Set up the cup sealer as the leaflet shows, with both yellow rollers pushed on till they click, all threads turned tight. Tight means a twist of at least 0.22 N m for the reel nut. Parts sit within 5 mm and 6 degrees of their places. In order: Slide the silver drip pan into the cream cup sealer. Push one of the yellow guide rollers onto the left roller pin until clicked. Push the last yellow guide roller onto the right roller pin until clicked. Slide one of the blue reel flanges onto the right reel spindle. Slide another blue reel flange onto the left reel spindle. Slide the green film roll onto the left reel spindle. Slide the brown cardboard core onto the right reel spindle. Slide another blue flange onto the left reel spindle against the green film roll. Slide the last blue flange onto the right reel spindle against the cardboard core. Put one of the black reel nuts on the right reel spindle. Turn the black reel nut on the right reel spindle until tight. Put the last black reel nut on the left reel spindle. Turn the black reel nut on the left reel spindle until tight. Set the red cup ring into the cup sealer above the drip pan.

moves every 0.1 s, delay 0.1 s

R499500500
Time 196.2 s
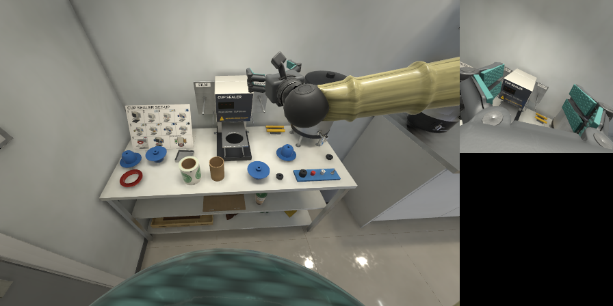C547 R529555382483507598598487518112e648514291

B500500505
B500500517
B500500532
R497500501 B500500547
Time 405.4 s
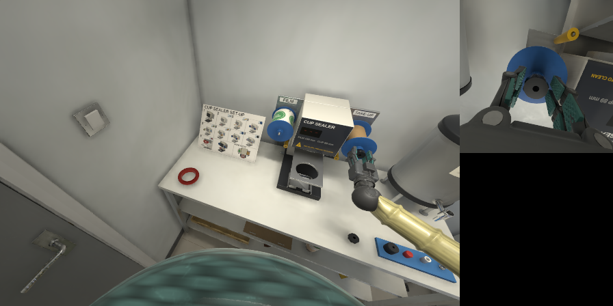C547 R642639376538500593408498538038e678622218

R499499499510500525500e484538487
R499499499517500542500e471560481
R500500499519500547500e462570481
R500500499520500547500
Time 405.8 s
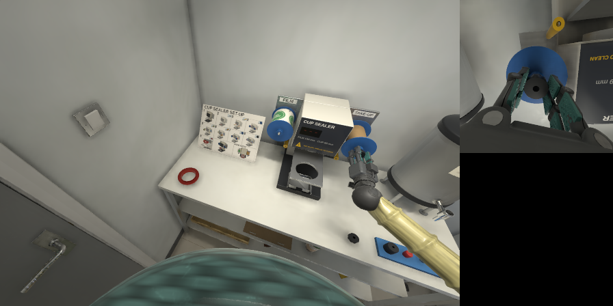C547 R642639376537501593423445532038e667644212

R500500499519501546500e451568490
R500500499519501546500
R500500499516501537500
R500500499509501519500
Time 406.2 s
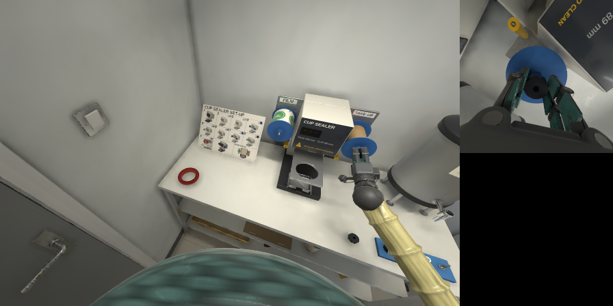C547 R643639376537501593473404512038e648669209

R500500499503500506500
hold
hold
R500500499500501499516
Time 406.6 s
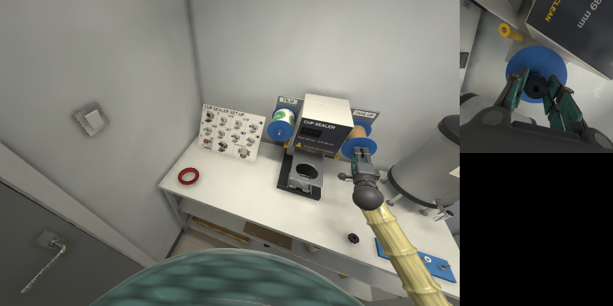C547 R642639376537501593478403510038e646671209

R500500499498500495500e509491499
R499500499492500479500
R500499500485500462500
R500499501481500455500e552433507
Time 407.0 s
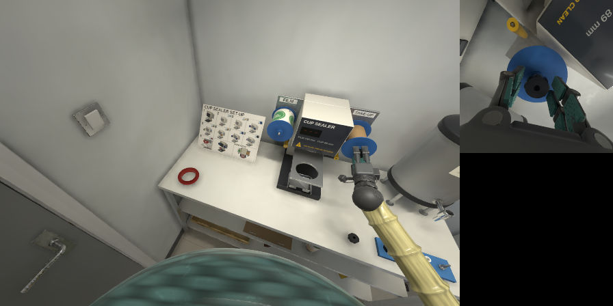C547 R642639376538500593449416521054e657658209

R500500500481500454500
R499500500481500454500e541430515
R499499501481500454500e534432520
R499498501481500455500e527437521
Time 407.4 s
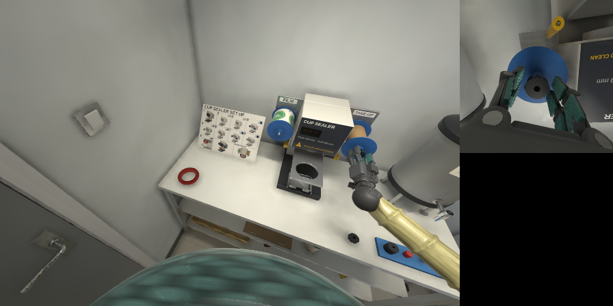C547 R643639376538500593410478537054e675628216

R499499500480500454500e519449518
R499499500480500454500e509473510
R499499500481500455500e503491503
R500500500481500454500e500499501
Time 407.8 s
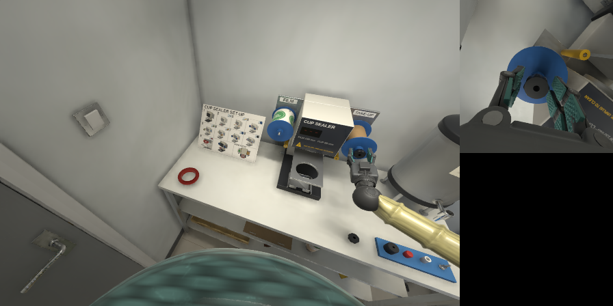C547 R643639376538500593421552532054e681614221

R499500500481500454500e500501500
R499500500481500454500e500501500
R499499500482500457481e500500500
R499499500489500473500e499502500
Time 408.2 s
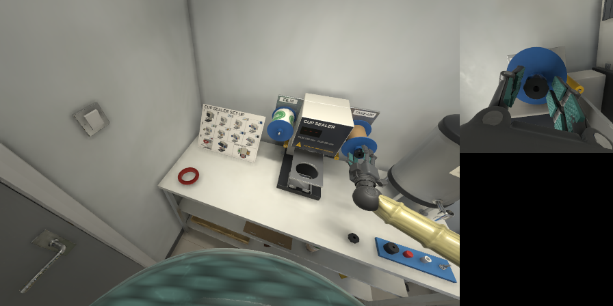C547 R643639376538501593475596510049e681614221

R499500500498500495500
R500499500509500521500e493521491
R500500500517500541500e484545482
R500500500520500548495e475562479
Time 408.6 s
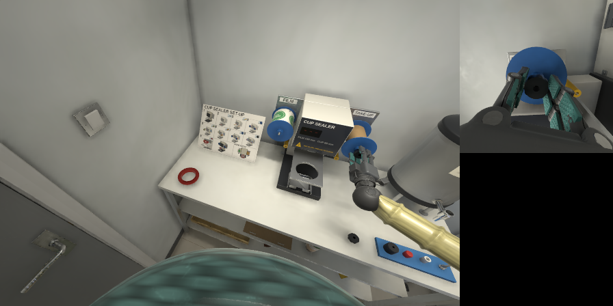C547 R643639376537501593444580521039e677624217

R500500500520501548500e467570480
R500500500520501547500e459573483
R500500499520502546500e453572487
R500500499519502546500e449569493
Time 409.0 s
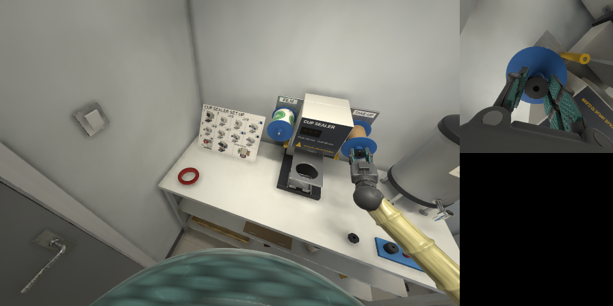C547 R642640376537501593410525535039e661653210

R500500499519501546500e459551497
R500500499519502547500e479526500
R500500499520502548500e492509501
R500500500520501548500e496504501
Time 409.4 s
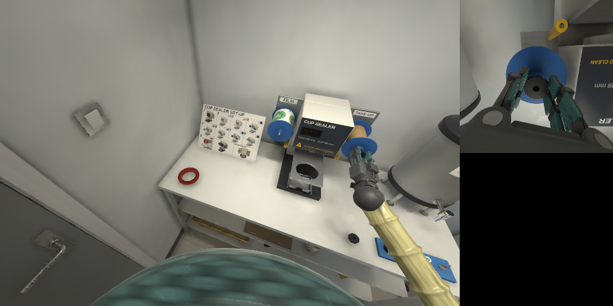C547 R643639376537500593420450532039e651666209

R500500500519501548500e498503501
R500500499520501548500e498503500
R501500499520501548500e498503500
R501500499520501547500e497503499
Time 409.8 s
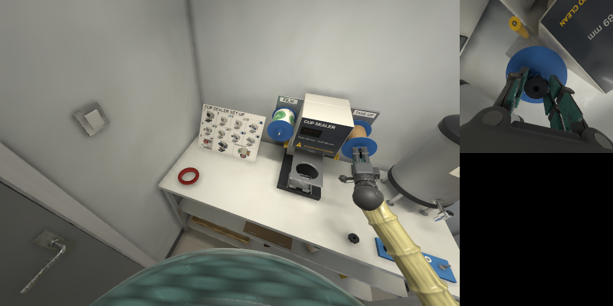C547 R643639376537501593477403510039e651667209

R501500499520501548500e496503499
R501500499520501548500e496504499
R501500499521501548500e496505499
R501500499521501548500e495506500
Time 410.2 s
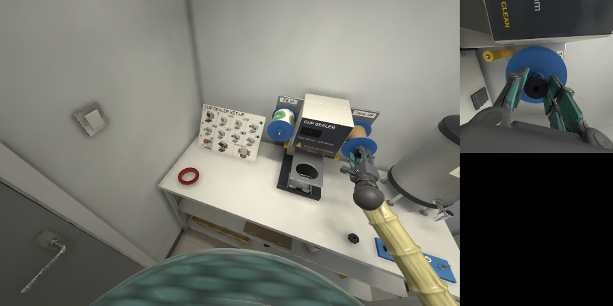C547 R643639376537501593548414482039e650667209

R501500499520501548500e494506500
R501500499520502548500e495506501
R501501499520502548500e495505501
R501501499520502547500e495505501
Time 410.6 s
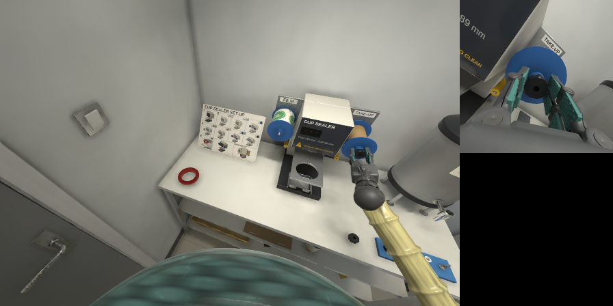C547 R643639376536501593591477465039e649668209

R501501499520502548500e496504501
R501500499519502548500e496504501
R500500499519501548500e496504501
R500500499519501548500e497504501
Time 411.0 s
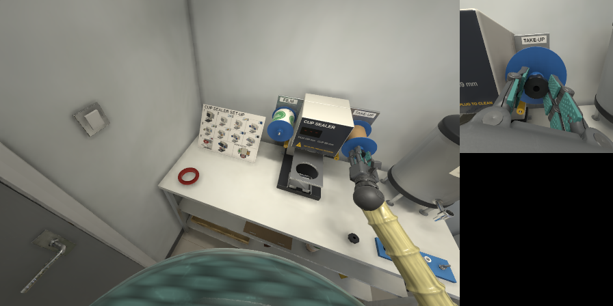C547 R643639376537501593574560470039e648669209

R500500499514501536500e498503501
R500500499507501517500e498502501
hold
hold
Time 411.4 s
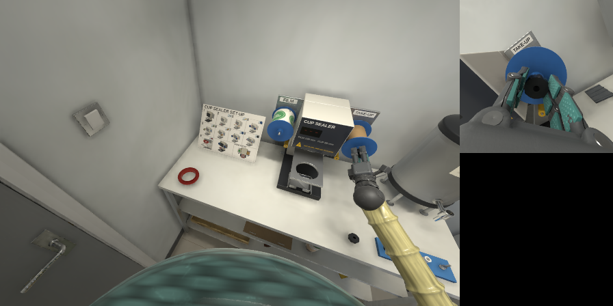C547 R643639376537501593557579477039e648669209

R500500500500500500500
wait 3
R500500500499501498515e505495500
R500500500498501494500e512487500
R500500500491500478500
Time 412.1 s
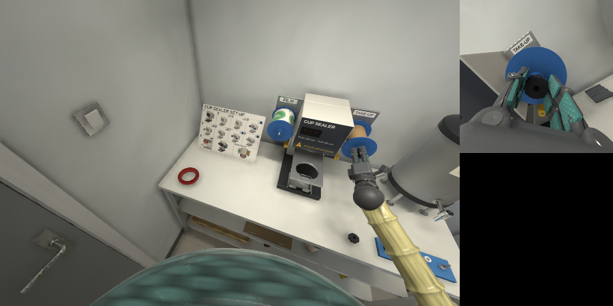C547 R643639376537501593558578476047e650667209

R500499500484500462500
R499499500481500455500
R499500500481500454500
R499499501481500453500
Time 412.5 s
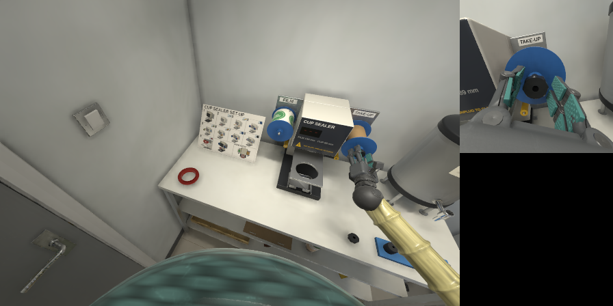C547 R643639376538500593591518463054e669641212

R499499501480500452500
R499499500480500452500
R499499500480500453500e515459514
R499500500480500454500e506483506
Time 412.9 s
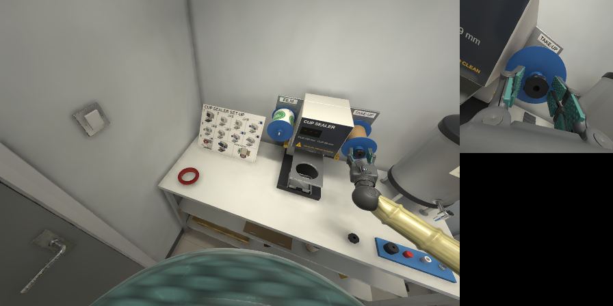C547 R643639376538500592580450467054e680616220

R499500500481500455500e501498501
R500499500481500454500e500501499
R500499500481500454500e500500499
R499500500481500454500e500500500
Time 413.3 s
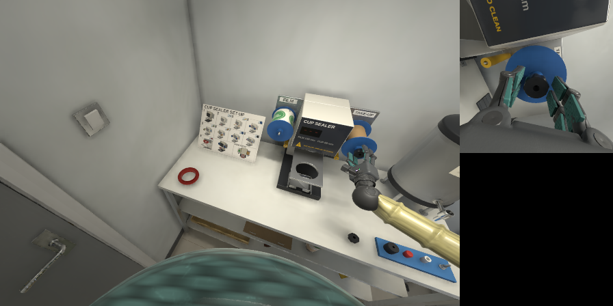C547 R643639376538500593526404490054e680615221

R499500500481500454500e500500500
R499500500480500453500e500501499
R499499500481500454500e500501499
R499499500481500454500e500500500
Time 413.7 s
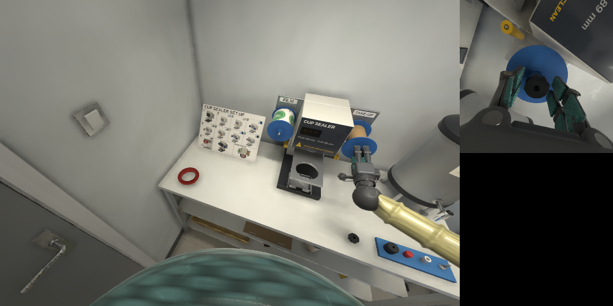C547 R643639376538501593457412518054e680615221

R499499500481500454500e500500500
R499500500481500454500e500500500
R499500500481500453500e500501500
R499499500481500453500e500501499
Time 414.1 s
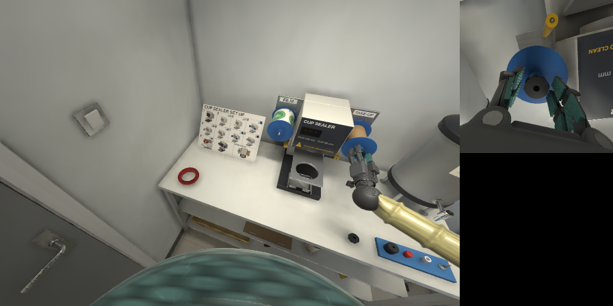C547 R643639376538500593412468536054e680615221

R499499500481500453500e500501499
R499499500481500454500e500501499
R500500500481500454500e500500500
R500500500481500454500e500500500
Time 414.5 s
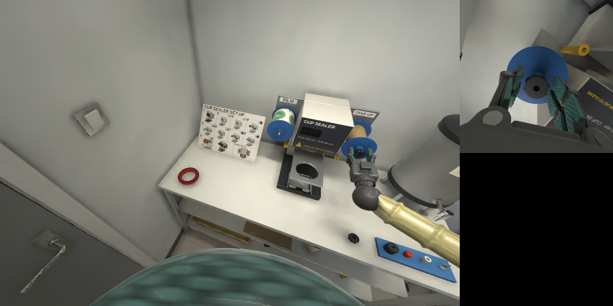C547 R643639376538500593417544534054e680615221

R499500500481500454500e500500500
R499499500481500453500e500500500
R499499500485500464477e500501499
R499500500493500484500
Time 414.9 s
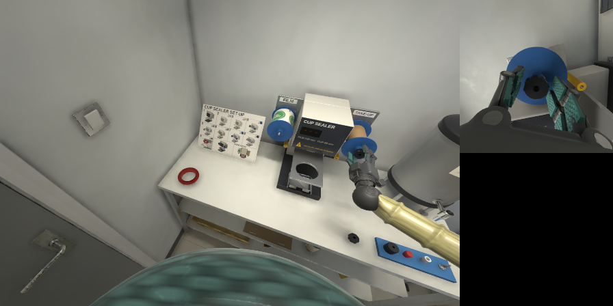C547 R643639376538500593466593513054e680615221

R499500500504500508500
R499499500514500532500e488536486
R500499500519500546500e477558480
R500500499520501549500e469569479
